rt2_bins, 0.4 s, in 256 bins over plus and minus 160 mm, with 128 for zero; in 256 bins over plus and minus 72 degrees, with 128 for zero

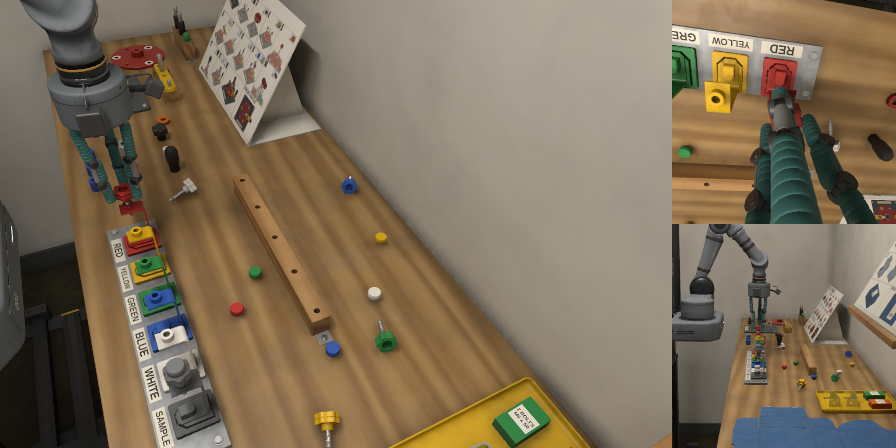R 315 183 142, 0 0 -100, -77 64 0, 32. Base. Camera 318 -529 672, 36 63 -69, 89 -46 4

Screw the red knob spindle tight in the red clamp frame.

0 128 128 127 128 127 65 162 128 128 128
